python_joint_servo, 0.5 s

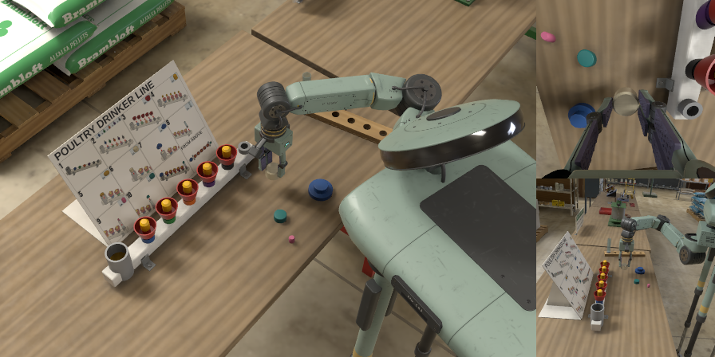R joints 57 101 -75 124 -73 97 -36, 603 44 89, 0 0 -100, 96 26 0, 40. Torso joints 590. Base. Camera -322 718 1528, 50 -35 -79, -58 -82 0
arm.servo_j([0.996, 1.757, -1.303, 2.164, -1.266, 1.687, -0.627])
arm.gripper.move(0.040)
torso.move(0.590)
base.move(0.000, 0.000, 0.000)

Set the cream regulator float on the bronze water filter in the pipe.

arm.servo_j([0.689, 1.882, -1.277, 2.018, -1.161, 1.690, -0.439])
arm.gripper.move(0.034)
